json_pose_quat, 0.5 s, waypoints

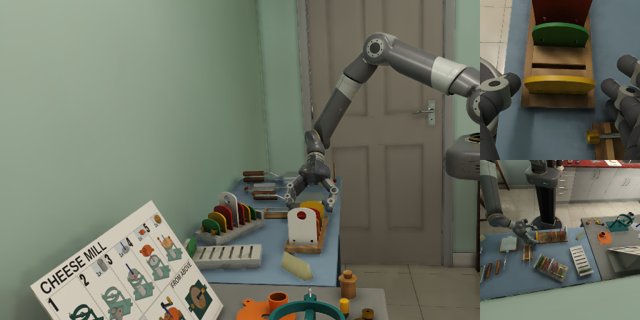R 588 127 900, -21 69 -69, 95 31 2, 96, tips 0 -59 176, 30 73 178, 0 61 178, -30 73 178. Base. Camera -89 1503 1395, 56 -80 -20, -83 -56 -8
{"arm": {"position": [0.588, 0.127, 0.900], "rotation": [0.311, -0.538, -0.746, -0.238], "gripper": 0.096, "thumb": [0.000, -0.059, 0.176], "index": [0.030, 0.073, 0.178], "middle": [0.000, 0.061, 0.178], "ring": [-0.030, 0.073, 0.178]}, "base": [0.000, 0.000, 0.000]}

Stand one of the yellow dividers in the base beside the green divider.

{"arm": {"position": [0.588, 0.127, 0.901], "rotation": [0.310, -0.538, -0.747, -0.238], "gripper": 0.078, "thumb": [0.000, -0.051, 0.175], "middle": [0.000, 0.049, 0.178]}}
